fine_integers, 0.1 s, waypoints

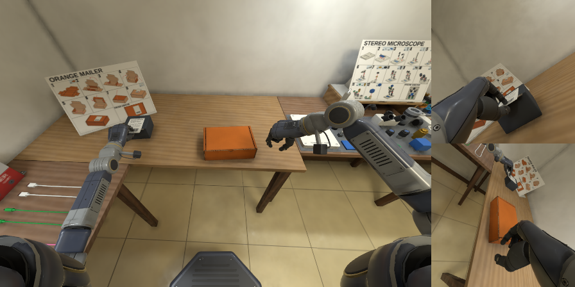R 495 -231 913, 16 -7 -99, 43 91 0, 13, tips 15 27 125, 15 66 125, 6 44 74, -10 40 66, -21 39 60. L 650 403 841, 74 7 -66, -66 -6 -75, 0, tips 15 -37 126, 16 -57 127, 6 -44 74, -10 -40 66, -21 -39 60. Base. Head 0 48. Camera 111 0 1360, 67 0 -74, 0 -100 0
49478,-23073,91315,6476,29002,-544,1284,1511,2694,12466,1510,6579,12492,626,4379,7443,-956,4036,6608,-2093,3877,5960,65030,40339,84124,-17875,16266,-7285,0,1517,-3745,12566,1611,-5658,12655,616,-4358,7443,-987,-4012,6622,-2138,-3862,5983,0,0,0,-13,8382

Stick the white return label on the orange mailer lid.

49570,-23036,91272,6476,29007,-552,1332,1488,2721,12449,1480,6629,12497,586,4405,7427,-1010,4042,6605,-2151,3869,5964,65151,40364,84020,-17979,16299,-7283,0,1567,-4856,12104,1808,-4349,12156,616,-4358,7193,-987,-4012,6372,-2088,-3912,5783,5,3,-1,9,8390
